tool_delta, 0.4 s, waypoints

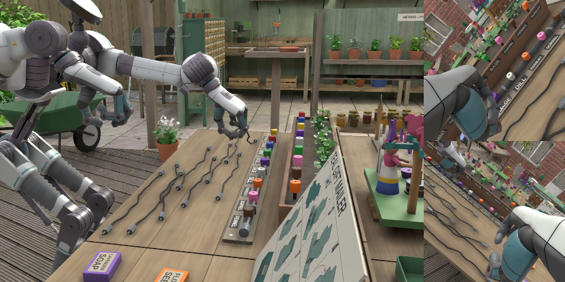R -269 262 1024, 0 100 0, 100 0 -5, 9, tips 24 38 133, 26 80 135, 8 54 93. L 67 377 1331, 11 98 18, -87 1 49, 0, tips 25 -43 134, 27 -69 137, 8 -56 79. Base. Camera 499, 0 28 96, 100 1 0

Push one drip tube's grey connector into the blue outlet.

R500500500500500500501t500500500i500500500m500500500 L421514505512449525500t504471482i507529478m500500500 B500500500
